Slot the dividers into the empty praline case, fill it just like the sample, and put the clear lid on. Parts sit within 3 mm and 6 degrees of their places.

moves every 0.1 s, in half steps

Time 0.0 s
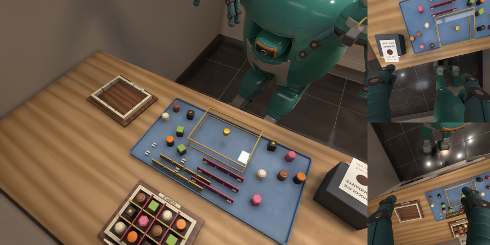C553 R518575408500600500567500426126t500425646i512574647m488574647e480531470 L578579344500600500433500574126t500575645i512426647m488426647e646544324

hold
B502502505
B509506519
B517512537
B524518553
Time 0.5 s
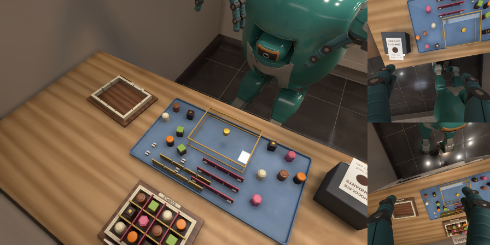C553 R521575397500600500573499431126t500425646i512574647m488574647e479531459 L585579338500600500428500569126t500575645i512426647m488426647e652544323

B528522562
B528522564
B526520559
B521516548
B514511532
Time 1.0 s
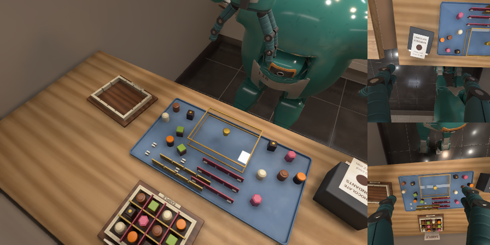C553 R532575364500600500585500448126t500425646i512574647m488574647e478531415 L607579319500600501415500553126t500575645i512426647m488426647e677544319

B506505514
hold
hold
hold
hold
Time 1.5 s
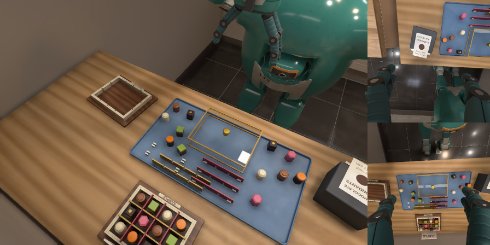C553 R533575363500600500586500449126t500425646i512574647m488574647e478531411 L609579319500600501414500552126t500575645i512426647m488426647e679544319

hold
hold
hold
L511500494
L523500487
L543500479
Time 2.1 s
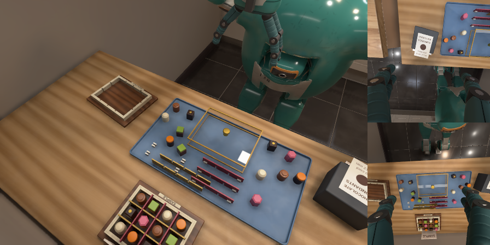C553 R533575362500600500586500449126t500425646i512574647m488574647e478531411 L610579318500600501414500552126t500575645i512426647m488426647e681545320

L562500468
L580500458
L586500457
L563500470
L534500483
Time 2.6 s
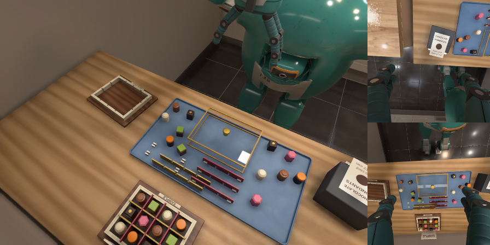C553 R533575362500600500586500449126t500425646i512574647m488574647e478531411 L630579308500600501414499552126t500575645i512426647m488426647e694554327

L518500490
L516500491
L518500490
L518502490
L518502490
